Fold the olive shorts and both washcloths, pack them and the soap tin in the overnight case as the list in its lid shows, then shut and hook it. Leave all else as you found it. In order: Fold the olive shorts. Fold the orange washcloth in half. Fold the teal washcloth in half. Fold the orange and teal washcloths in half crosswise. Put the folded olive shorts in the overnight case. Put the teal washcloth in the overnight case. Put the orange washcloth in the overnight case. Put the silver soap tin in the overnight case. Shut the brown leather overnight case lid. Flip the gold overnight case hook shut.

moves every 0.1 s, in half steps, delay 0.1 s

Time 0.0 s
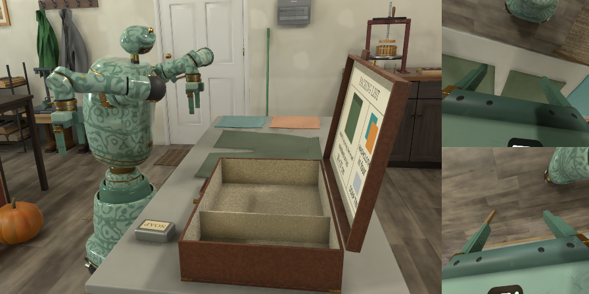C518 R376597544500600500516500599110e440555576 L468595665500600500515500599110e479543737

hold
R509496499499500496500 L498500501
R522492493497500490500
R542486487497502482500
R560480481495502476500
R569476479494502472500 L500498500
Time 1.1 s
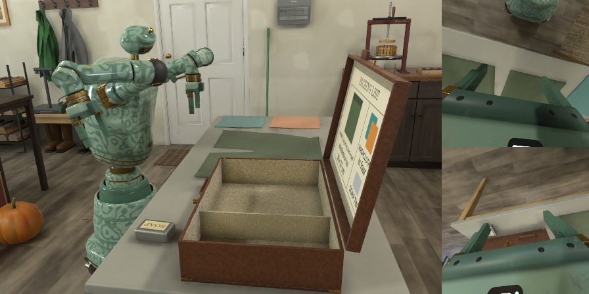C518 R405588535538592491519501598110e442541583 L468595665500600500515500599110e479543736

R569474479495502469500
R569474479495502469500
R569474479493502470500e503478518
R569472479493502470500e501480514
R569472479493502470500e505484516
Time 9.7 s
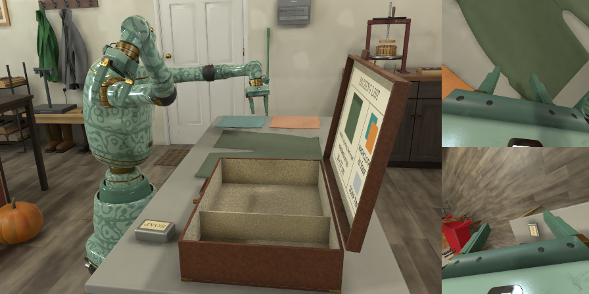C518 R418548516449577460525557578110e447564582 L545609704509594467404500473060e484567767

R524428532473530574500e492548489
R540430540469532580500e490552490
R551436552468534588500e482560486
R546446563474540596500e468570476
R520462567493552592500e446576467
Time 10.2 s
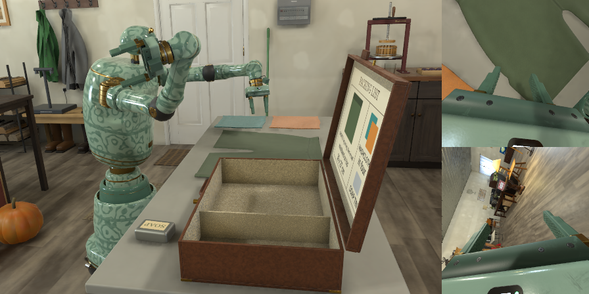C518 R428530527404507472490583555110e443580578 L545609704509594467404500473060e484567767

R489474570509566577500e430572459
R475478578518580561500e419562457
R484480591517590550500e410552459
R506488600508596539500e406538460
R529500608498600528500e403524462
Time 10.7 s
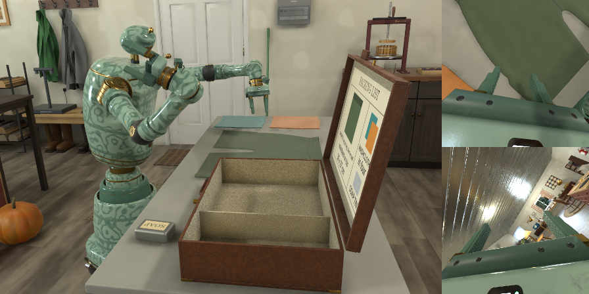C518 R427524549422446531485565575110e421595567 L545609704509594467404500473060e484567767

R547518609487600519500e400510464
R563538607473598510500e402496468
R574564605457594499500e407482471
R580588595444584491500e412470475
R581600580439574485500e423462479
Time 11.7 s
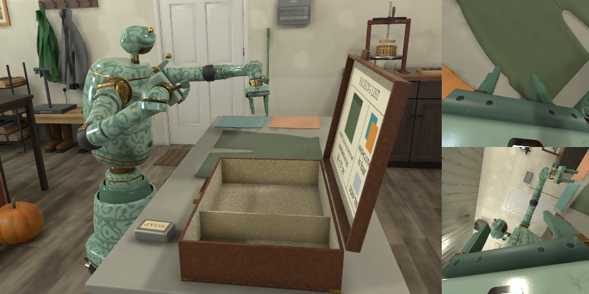C518 R463544586531473591556582505110e386592558 L545609704509594467404500473060e484567767

R537432456544542503500e481524509
R530432443550540503500e480524510
R522436429554538505500e478524511
R513444419556536506500e478522511
R506452409560534508500e477522512
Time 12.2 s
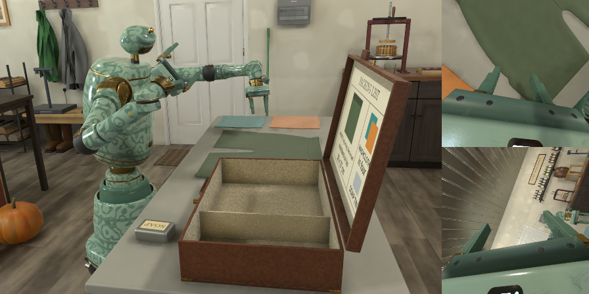C518 R473528571561444556556580520110e381597560 L545609704509594467404500473060e484567767

R499462404564530510500e478520511
R500474408571520512500e479514508
R511488420583506519500
R528506437595488525500
R547528459604476528500
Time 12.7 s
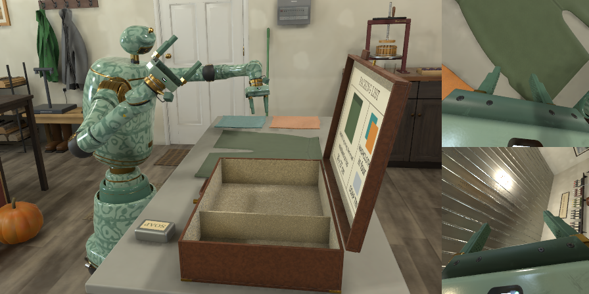C518 R476523547577436503550562560110e376598561 L545609704509594467404500473060e484567767

R562552480611470530500
R572580500616470537500e513472488
R576610529613470546500e511462485
R578642572603466553500e515464487
R573660610582462554500e522470489
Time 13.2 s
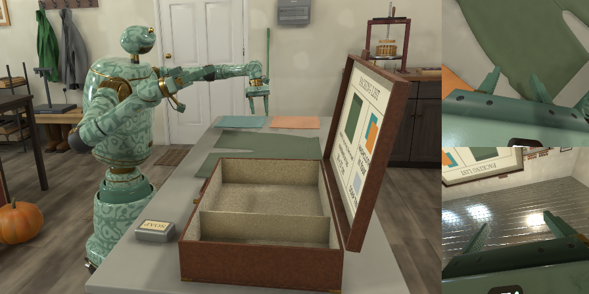C518 R495545547596480480517484597110e380591558 L545609704509594467404500473060e484567767

R556658625561462552500e523472491
R534650624552464551500e519474491
R510644619548470552500e517474493
R490636611542474551500e515478494
R479616607534474547500e515480494
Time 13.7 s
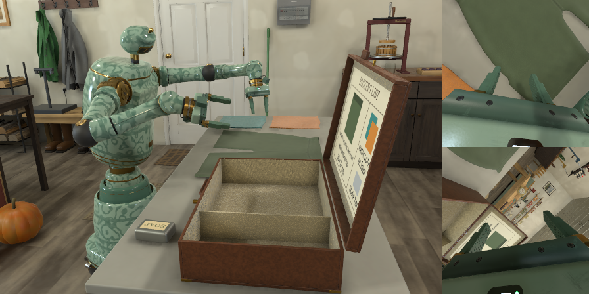C518 R506587579594531512510440579110e385587557 L545609704509594467404500473060e484567767

R478580605519470536500e526496498
R484538603500462520500e537512503
R490510604489456508500e546518506
R491496606484454502500e553516508
R487488608483452497500e557512510
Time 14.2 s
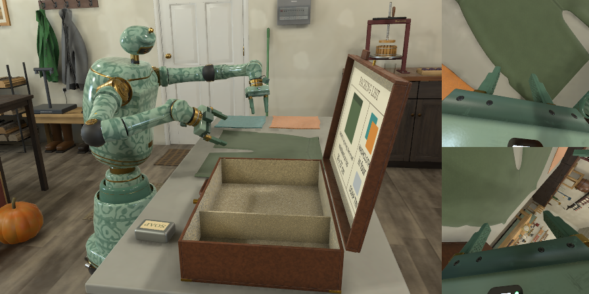C518 R502603606576550540501437578110e395589558 L545609704509594467404500473060e484567767

R483486606481450494500e557504510
R477486601480448493500e557498510
R472484597478448494500e561492512
R467484591477448492500e558484512
R463484582476448491500e555478511
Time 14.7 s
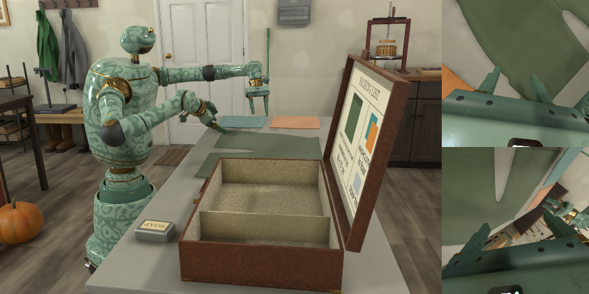C518 R497600634555558561461453579110e411588561 L545609704509594467404500473060e484567767

R460488574476448491500e554474513
R458492565476450491500e549470513
R457492556475452489500e544466513
R455494547473452490500e546462516
R457498539474454492500e541460515
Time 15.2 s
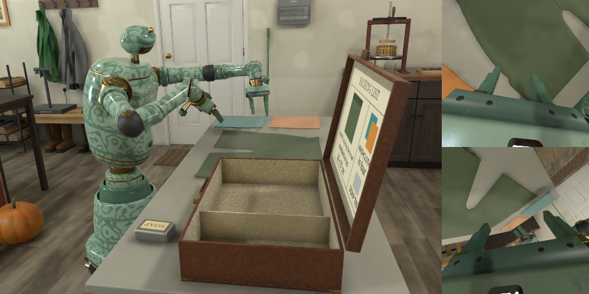C518 R486598652530569566424476560110e424579564 L545609704509594467404500473060e484567767

R458500531474456492500e535458514
R459500522474458492500e532456514
R462500516475462493500e528456514
R464502512475464493500e523454515
R465502506475464493500e521456515
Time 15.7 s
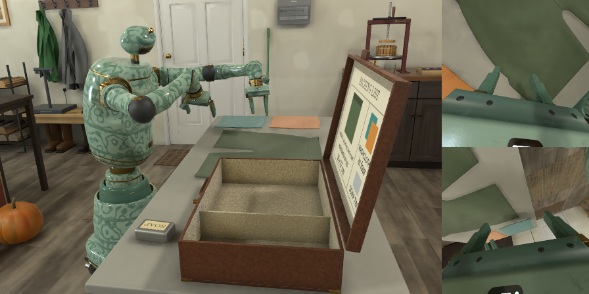C518 R475598659512582556405494529110e432568568 L545609704509594467404500473060e484567767

R468502501476466495500e518456514
R472504496478470497500e515458514
R475502493480472497500e511462512
R477500492480474497500e509462513
R480500490482478499500e509464516
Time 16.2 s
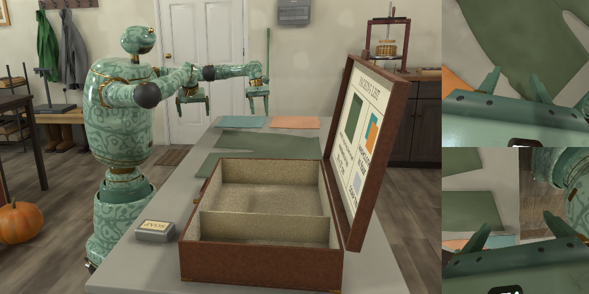C518 R467599658502592540400502500110e436557572 L545609704509594467404500473060e484567767

R482500489482480499500e505466511
R483500487484482499500e505470514
R486500488487484499500e500474507
R486500488487484499500e501476509
R490498490487486499500e503474510
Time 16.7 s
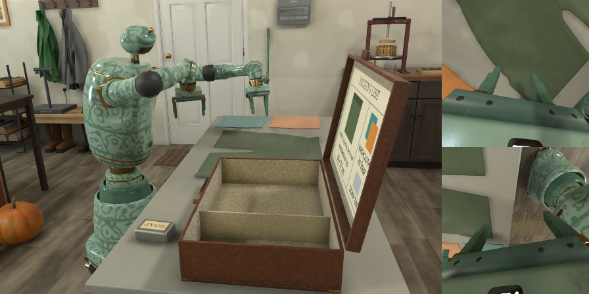C518 R463600655497597526402502482110e437549575 L545609704509594467404500473060e484567767

R491498491490490500500e500478507
R492498493493492500500e501488504
R494498495494494499500e501490504
R495498496496496501500e501492502
Re500494503
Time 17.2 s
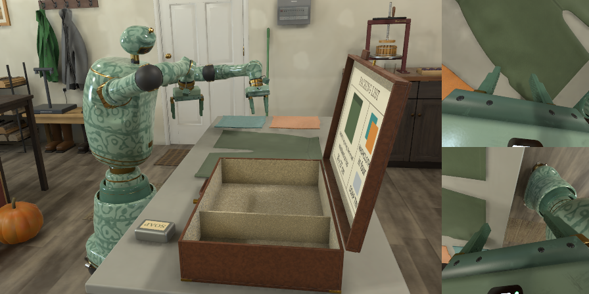C518 R461600653496598518404501474110e437545576 L545609704509594467404500473060e484567767

R499500498
R499500498499500498500
hold
hold
hold
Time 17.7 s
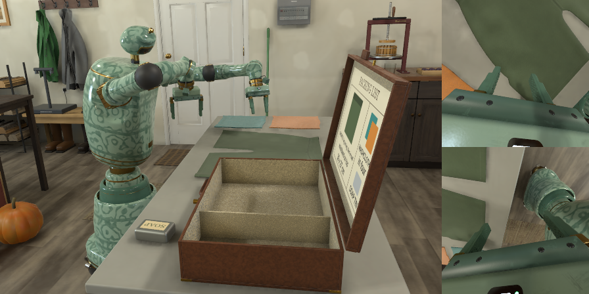C518 R461600653496599517404500473110e437545576 L545609704509594467404500473060e484567767

hold
B502499498
B504498495
B506498493
B508497491
B509496489
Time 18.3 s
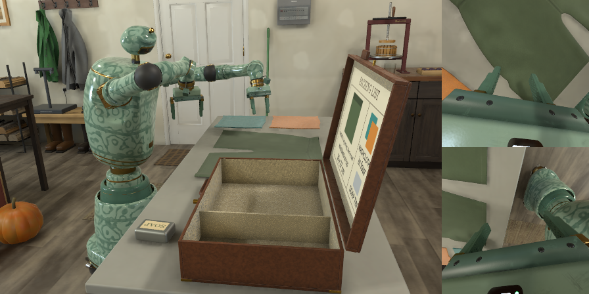C518 R462600650496598517403500474110e437545574 L547609700509594467403500474060e487567763

B510495488
B512494486
R500498500 B514494484
B516493482
B517493480
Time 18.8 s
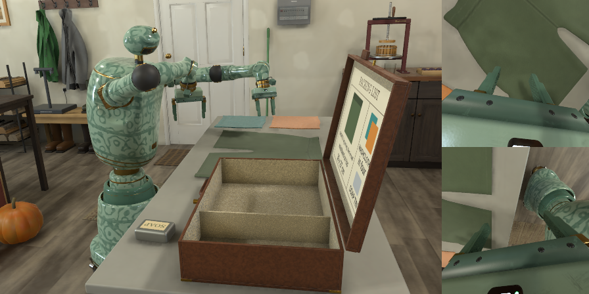C518 R466600641497598517402500480110e436545566 L553609687507594467402500479060e497567752

B518492479
B518492478
B519491477
B520491476
B521491476
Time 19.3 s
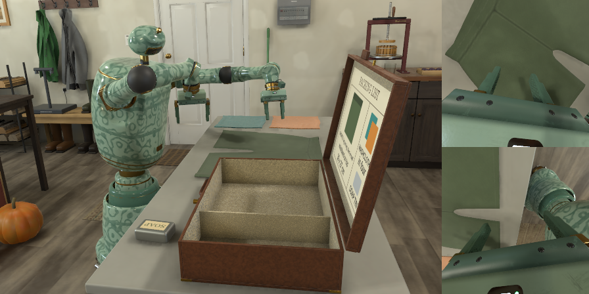C518 R470599628498599517401500488110e434544555 L560609665504594466401500488060e511567735

B522490475
B522490475
B521490474
B521490474
B522491475
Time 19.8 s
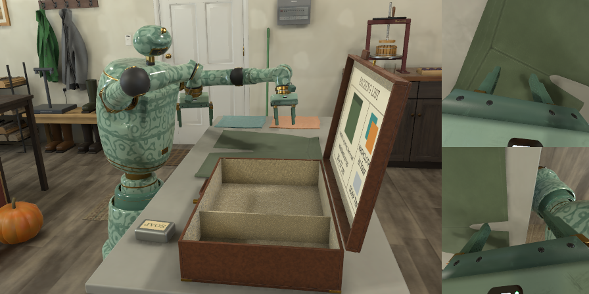C518 R473599611500598517400500498110e430545542 L567609640501594466400500497060e524567713

B521491476
B520491476
B520491477
B519491478
B518492479
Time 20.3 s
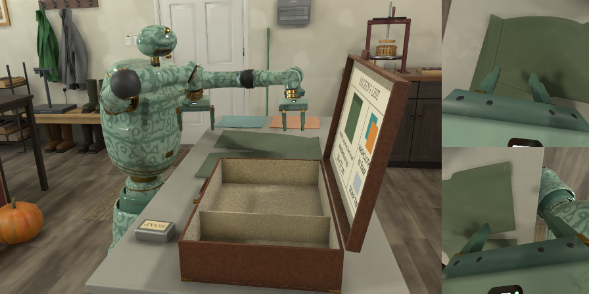C518 R475599595501598517400500507110e426545530 L571609615498594466400500506060e535567693

B517493480
B516493481
B514493483
B513494485
B512495487
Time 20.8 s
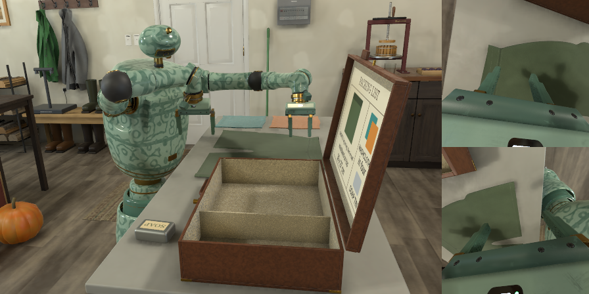C518 R475600582503598517401500514110e422545522 L573609596495594466401500513060e542567676

B510496489
B508497490
B506497492
B504498495
B503499497
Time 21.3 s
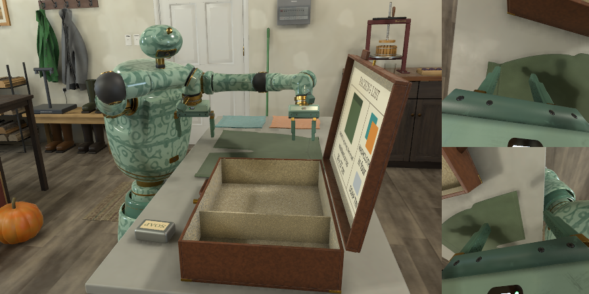C518 R475599576503598517402500517110e420545518 L573609586494594466401500517060e545567668

hold
hold
hold
hold
hold
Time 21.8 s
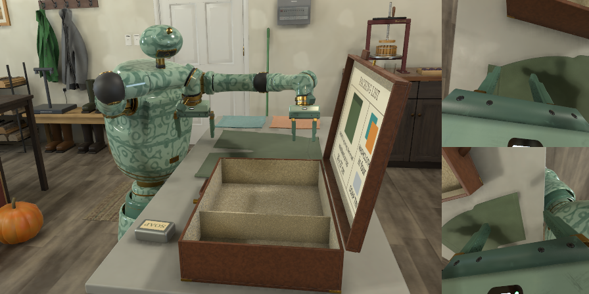C518 R475599575503598517402500518110e420545517 L573609585494594466402500517060e545567668

R504514502502500499460 L506508501498500501500
R508530504504500499460 L513520501497500500500
R515546507506498501460 L522534499496498501500
R519558509507498500488 L526542498493498500500
R519566509508498497500 L527544500491498501500
